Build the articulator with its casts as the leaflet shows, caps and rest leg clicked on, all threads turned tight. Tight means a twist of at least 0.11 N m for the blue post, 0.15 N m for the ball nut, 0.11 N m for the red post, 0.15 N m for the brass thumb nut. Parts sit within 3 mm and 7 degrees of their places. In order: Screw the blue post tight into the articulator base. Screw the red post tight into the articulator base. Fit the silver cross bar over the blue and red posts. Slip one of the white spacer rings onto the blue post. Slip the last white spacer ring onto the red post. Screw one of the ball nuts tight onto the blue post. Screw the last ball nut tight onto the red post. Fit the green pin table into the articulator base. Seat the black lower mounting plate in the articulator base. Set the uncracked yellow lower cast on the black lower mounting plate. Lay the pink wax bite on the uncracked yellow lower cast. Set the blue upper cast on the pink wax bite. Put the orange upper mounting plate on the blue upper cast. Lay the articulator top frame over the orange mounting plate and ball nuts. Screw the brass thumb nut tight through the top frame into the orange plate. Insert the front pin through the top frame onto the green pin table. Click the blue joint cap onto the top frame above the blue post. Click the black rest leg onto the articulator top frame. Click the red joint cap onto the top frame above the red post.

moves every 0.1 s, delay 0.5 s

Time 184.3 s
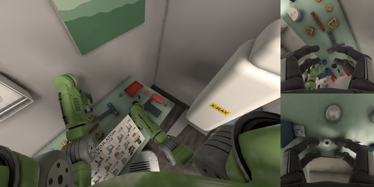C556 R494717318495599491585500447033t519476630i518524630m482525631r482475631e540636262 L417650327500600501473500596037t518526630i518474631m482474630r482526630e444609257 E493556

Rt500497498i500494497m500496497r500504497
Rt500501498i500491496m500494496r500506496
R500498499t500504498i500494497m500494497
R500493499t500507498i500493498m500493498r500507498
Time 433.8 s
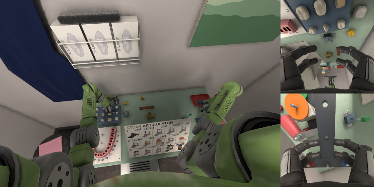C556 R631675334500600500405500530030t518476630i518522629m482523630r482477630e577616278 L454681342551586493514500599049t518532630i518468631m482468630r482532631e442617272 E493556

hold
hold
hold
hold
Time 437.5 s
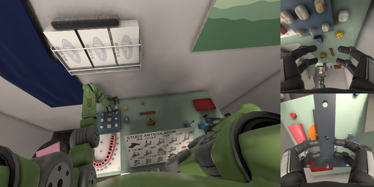C556 R636676299500600500400500505030t518476630i518522629m482523630r482477630e569622261 L454681341551586493514500599049t518532630i518468631m482468630r482532631e442618272 E493556

R505499499
R505499498
R505499498
R505499499
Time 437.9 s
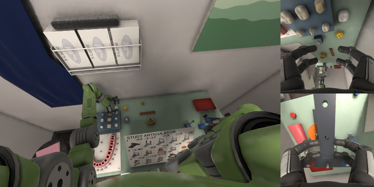C556 R636676299500600500400500505030t518476630i518522629m482523630r482477630e570622261 L454681341551586493514500599049t518532630i518468631m482468630r482532631e442617272 E493556

R505499499501501500500
R505498499
R505498499
R505499499500500499500
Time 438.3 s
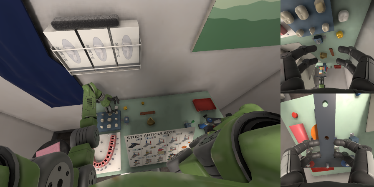C556 R638676299500600500400500505030t518476630i518522629m482523630r482477630e572622261 L454681341551586493514500599049t518532630i518468631m482468630r482532631e442617272 E493556

R503501499
R500503499
R498504499
R498504499
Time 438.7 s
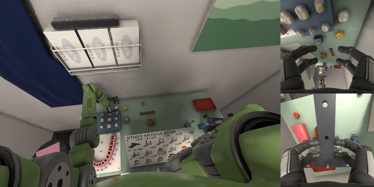C556 R641676299499600501400499505030t518476630i518522629m482523630r482477630e574622262 L454681341551586493514500599049t518532630i518468631m482468630r482532631e442617272 E493556

R499504498
R499504498
R499504499
R499504499
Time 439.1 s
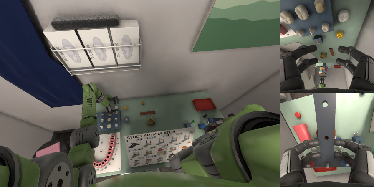C556 R642678299500600500400500505030t518476630i518522629m482523630r482477630e574622262 L454681341551586493514500599049t518532630i518468631m482468630r482532631e442618272 E493556

R499504499
R499504499
R498504499
R498504499
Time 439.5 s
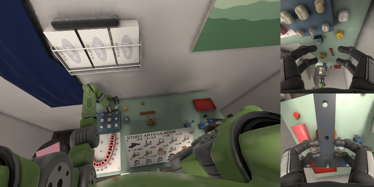C556 R642680299500600500400500505030t518476630i518522629m482523630r482477630e574623262 L454681341551586493514500599049t518532630i518468631m482468630r482532631e442617272 E493556

R498503499
hold
hold
R498502498t500507497i500488495m500488495r500513494
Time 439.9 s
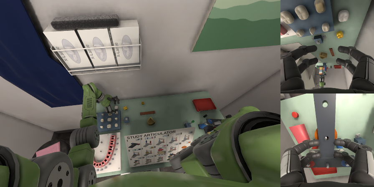C556 R642683299500600500400500506030t518476630i518522629m482523630r482477630e574624262 L454681341551586493514500599049t518532630i518468631m482468630r482532631e442617272 E493556

R498501498t500501500i500498500m500498500r500502500
Rt500499500i500501500m500501500r500499500
R498500498t500498500m500501500r500499500
R499495498t500498500i500502500m500502500r500499500
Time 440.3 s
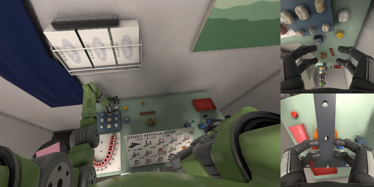C556 R642684299501600501400501506030t518476630i518522629m482523630r482477630e574624262 L454681341551586493514500599049t518532630i518468631m482468630r482532631e442618272 E493556

R499489500t500498500i500502500m500502500r500499500
R499483511t500495501i500506500m500506500r500495500
R499483525t500496500
R500489543i500505501
R501496556501500500500m500502500
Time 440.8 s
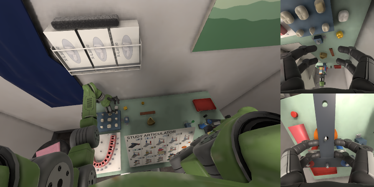C556 R642683299500600500400500505034t518473630i518524630m482524630r482474630e574624262 L454681341551586493514500599049t518532630i518468631m482468630r482532631e442618272 E493556

R500501562502499500500
R498503563
R494504562t500500501
R490504561502500500500
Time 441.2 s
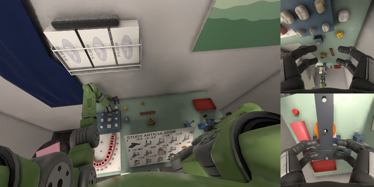C555 R642678306500600500400500505044t518469630i518529630m482529630r482470631e577621267 L455681341551586493514500599049t518532630i518468631m482468630r482532631e442618272 E493556

R482505558
R473506554502499499500
R461508544502499499500
R450509535
